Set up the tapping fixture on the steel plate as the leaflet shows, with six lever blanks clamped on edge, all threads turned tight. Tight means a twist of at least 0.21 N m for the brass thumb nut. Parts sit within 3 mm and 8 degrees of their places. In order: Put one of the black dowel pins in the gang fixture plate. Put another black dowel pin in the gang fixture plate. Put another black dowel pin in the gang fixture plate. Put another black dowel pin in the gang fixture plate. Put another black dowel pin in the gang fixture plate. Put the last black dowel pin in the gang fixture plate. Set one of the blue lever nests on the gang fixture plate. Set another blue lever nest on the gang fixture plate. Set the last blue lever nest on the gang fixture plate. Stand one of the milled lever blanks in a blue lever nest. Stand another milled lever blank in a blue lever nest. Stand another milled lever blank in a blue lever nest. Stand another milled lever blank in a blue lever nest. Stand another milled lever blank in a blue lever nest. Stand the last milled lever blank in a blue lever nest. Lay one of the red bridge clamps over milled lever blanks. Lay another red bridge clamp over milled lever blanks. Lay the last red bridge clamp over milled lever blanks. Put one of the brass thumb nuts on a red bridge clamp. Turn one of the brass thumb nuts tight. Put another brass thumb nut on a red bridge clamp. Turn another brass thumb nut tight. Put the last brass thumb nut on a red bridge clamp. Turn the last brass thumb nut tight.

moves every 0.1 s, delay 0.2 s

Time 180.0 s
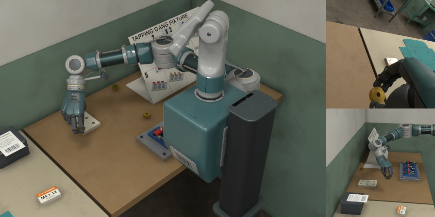C539 R427762548500600495495495400022t515528624i524565626m506565625r490543556l478542550e505702581

R501476498t501513496m500495498e499477499
R501476498i499492498e499477499
R501475499e499477499
R500475499e498477498
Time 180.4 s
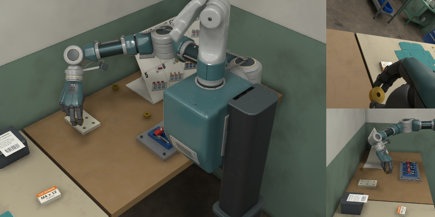C539 R427752548500600495495495400022t515528624i524565625m506565625r490543556l478542550e505692581

R500476499t501514496e498477498
R500475498t501515496i499491497m500494498e498477498
R501476498e499477499
R501476498e499477499
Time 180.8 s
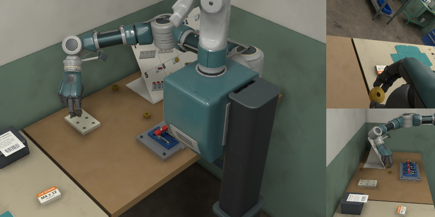C539 R427742548500600495495495400022t515528624i524565626m506565625r490543556l478542550e505682581

R501478499e499479499
R500478499e498479498
R500477499e498479498
R500476499e498477498
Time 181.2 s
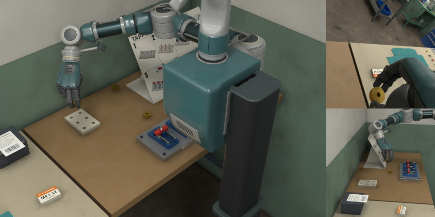C539 R427733548500600495495495400022t515528624i524565625m506565625r490543556l478542550e505673581

R501477498e499478499
R501480498e499481499
R501484499e499484498
R500488499e499487498
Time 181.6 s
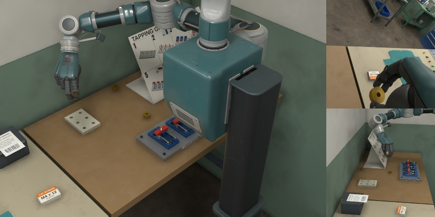C539 R427723548500600495495495400022t515528624i524565625m506565625r490543556l478542550e505663581

R500493499e499493498
hold
hold
hold
